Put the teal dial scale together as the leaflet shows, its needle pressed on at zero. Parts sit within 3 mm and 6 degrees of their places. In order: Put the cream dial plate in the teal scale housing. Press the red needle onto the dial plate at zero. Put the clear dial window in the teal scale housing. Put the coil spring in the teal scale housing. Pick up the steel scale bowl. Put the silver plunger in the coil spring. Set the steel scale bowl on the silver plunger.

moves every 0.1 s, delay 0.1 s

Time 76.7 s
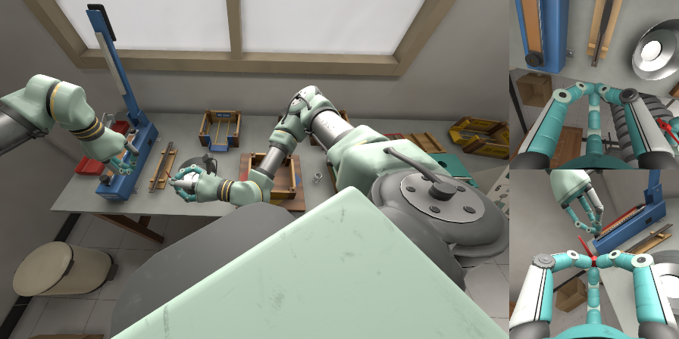C556 R439614315403509524520587546008t500487632i510506633m489505632e530578350 L401615327500600500575500566000t500508646i507496647m493497647e373553258

B470468416
B471468418
Ri498498498m502499500 Li495503497 B472470422
B474472428
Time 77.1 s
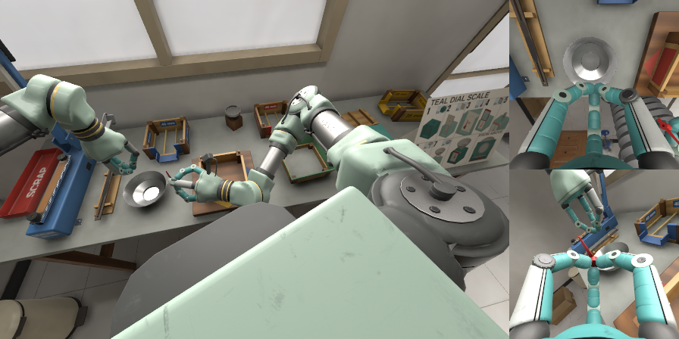C556 R439614315403509524519587546008t500487632i510506633m489505632e529578350 L401615327500600500575500566000t500508646i507496647m493497647e372553258

B477475435
B480478443
Rt500502499m503498497 B484481453
B488486465
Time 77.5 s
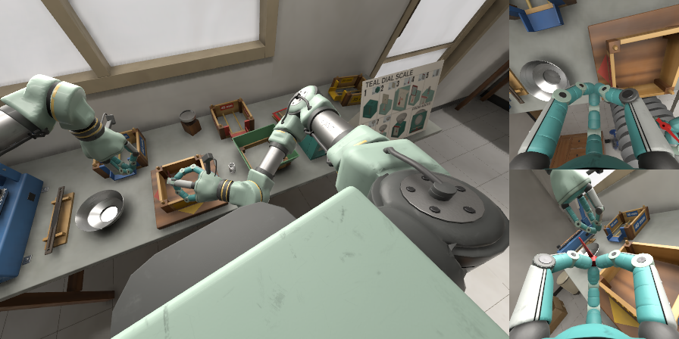C556 R438614315403509524519587546008t500488632i511505633m489505633e531578350 L401615327500600500575500566000t500508646i506497647m493497647e373553259

Ri497498497 B492491477
Ri497499498m502498498 B496495488
B500496492
B503494487
